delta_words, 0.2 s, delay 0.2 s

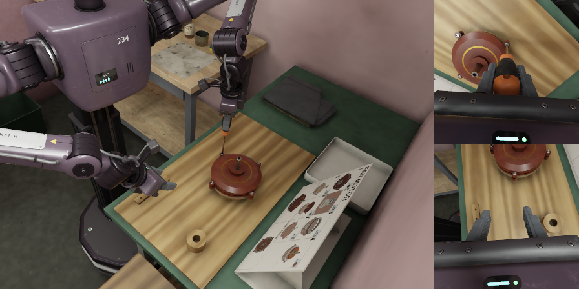R -89 714 539, 48 74 47, 70 0 -71, 52. L 89 696 771, 0 100 0, 16 0 99, 32. Base. Camera 924, 6 72 69, 100 -8 0

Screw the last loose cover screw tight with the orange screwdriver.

R right 1 L right 1 up 6 ccw 10 close 32 B500500500
